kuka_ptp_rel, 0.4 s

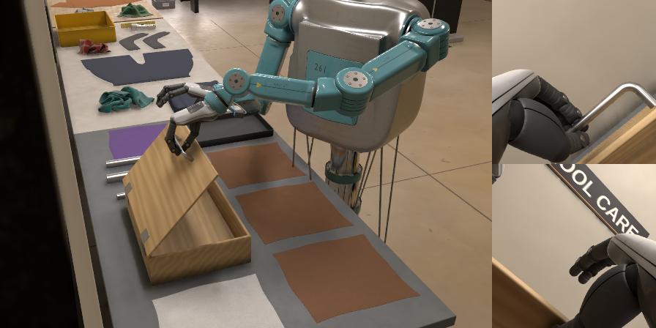R joints 11 13 -24 120 -57 -63 56, 526 -260 1146, 72 -38 -57, 51 -27 82, 70, tips 15 4 124, 21 89 125, 4 90 125. L joints 76 -5 -72 56 37 -52 37, 626 -114 1122, 23 -12 -97, -85 45 -26, 0, tips 15 -42 123, 21 -56 125, 4 -54 124. Torso joints 441. Base. Camera 1399 804 1736, -65 -58 -48, -67 75 0

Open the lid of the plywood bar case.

R: GRIP(70.0)
L: PTP_REL {A1 0.01, A2 -0.04, A3 0.00, A4 -0.09, A5 0.03, A6 0.03, A7 -0.04}
L: GRIP(10.2)
L: SET_thumb({thumb_x 0.8, thumb_y 8.3, thumb_z 1.3})
L: SET_index({index_x -0.1, index_y -4.2, index_z 0.6})
L: SET_middle({middle_x 0.0, middle_y -5.1, middle_z 1.3})
